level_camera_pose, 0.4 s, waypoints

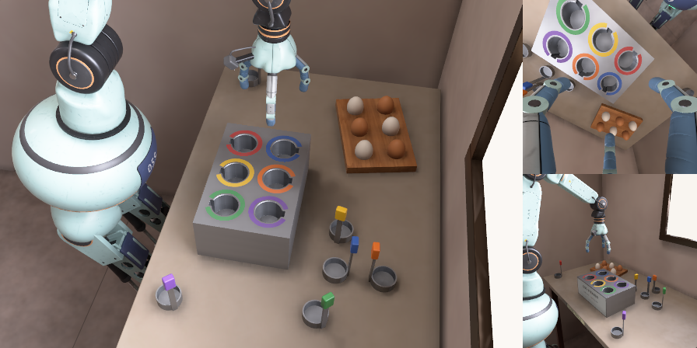R 19 799 918, 0 100 0, 7 0 100, 124, tips 0 -70 147, 60 35 147, -60 35 147. Base. Camera 1088, 0 75 66, 100 1 0
R505700479500600500507500600124t500500500i500500500m500500500 B500500500

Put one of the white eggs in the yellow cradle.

R520710485500600501489499599096t500511500i485491500m515491500
